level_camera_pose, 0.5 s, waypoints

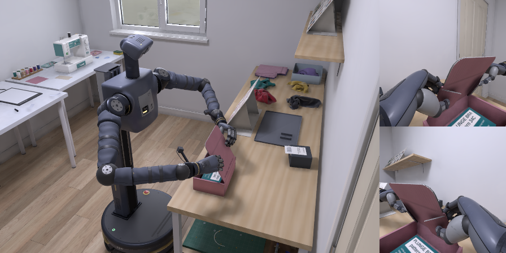R 118 913 1246, 39 60 70, 86 -51 -4, 10, tips 15 32 123, 21 61 123, 5 54 125, -12 56 122, -28 59 109. L 178 913 1412, -16 60 -78, -68 51 53, 9, tips 15 -33 123, 21 -59 124, 4 -54 125, -12 -55 122, -27 -57 109. Base. Camera 1085, 0 50 87, 100 1 0
R529728562539560570586449496010t500500500i500500500m500500500r500500500l500500500 L544728603484560422432551553009t500500500i500500500m500500500r500500500l500500500 B500500500

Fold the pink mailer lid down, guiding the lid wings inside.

R524734564554554564569428502000t499508498i500497500m500490497r500496500l500496500 L539734605499554416449572547000t500490498i500503500m500511497r500505500l500503500
